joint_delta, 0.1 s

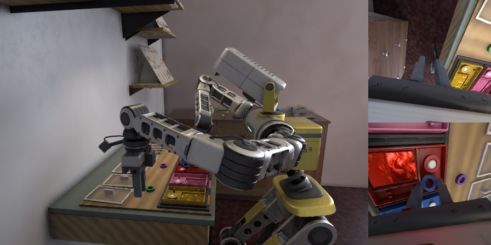R joints 124 27 -121 131 -99 66 7, 370 -92 44, 37 -3 -93, 92 12 37, 31. L joints 107 56 -91 88 -81 103 29, 469 323 142, 0 0 -100, -7 -100 0, 22. Torso joints 276. Base. Camera 296 911 479, 8 -97 -24, -100 -8 -2

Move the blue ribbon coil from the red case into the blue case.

R503503502502505501497499 B500500500
